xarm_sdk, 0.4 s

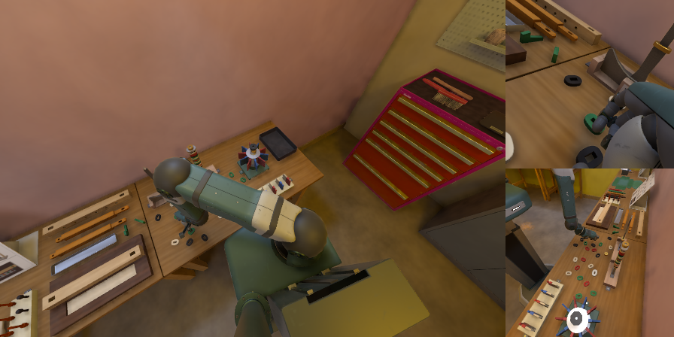R 356 408 51, -14 27 -95, 88 48 0, 26, tips 16 18 107, 17 75 107, 6 44 74. Base. Camera 6 150 978, 50 -18 -84, -33 -94 0
arm.set_servo_cartesian([356.5, 407.7, 51.0, 179.7, -17.7, 118.9])
arm.set_gripper_position(227)
arm.move_thumb(16.3, 18.4, 106.5)
arm.move_index(16.7, 74.7, 107.3)
arm.move_middle(6.3, 43.5, 73.8)
base.move(0.0, 0.0, 0.0)

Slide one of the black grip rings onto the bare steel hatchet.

arm.set_servo_cartesian([264.5, 397.5, 20.8, 179.9, -14.5, 131.2])
arm.set_gripper_position(225)
arm.move_thumb(16.2, 18.4, 106.5)
arm.move_middle(6.3, 43.6, 73.5)
base.move(0.1, 0.0, 0.0)
